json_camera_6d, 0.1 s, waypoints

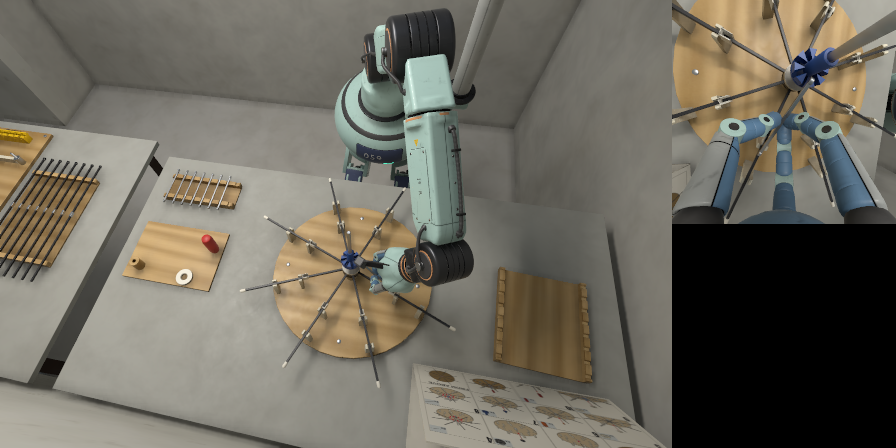R 96 114 845, -31 21 93, 57 -74 36, 1, tips 0 -12 146, 6 4 146, -6 4 146. Base. Camera 929, -5 -47 -88
{"arm": {"position": [0.096, 0.114, 0.845], "rotation": [-0.762, -0.638, -0.109, 0.567, -0.740, 0.361], "gripper": 0.001, "thumb": [0.000, -0.012, 0.146], "index": [0.006, 0.004, 0.146], "middle": [-0.006, 0.004, 0.146]}, "base": [0.000, 0.000, 0.000]}

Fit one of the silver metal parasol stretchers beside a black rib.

{"arm": {"position": [0.092, 0.116, 0.853], "rotation": [-0.763, -0.638, -0.104, 0.567, -0.737, 0.367], "gripper": 0.000, "thumb": [0.000, -0.004, 0.142], "index": [-0.004, -0.002, 0.140], "middle": [0.004, -0.002, 0.139]}, "base": [0.000, 0.000, 0.000]}
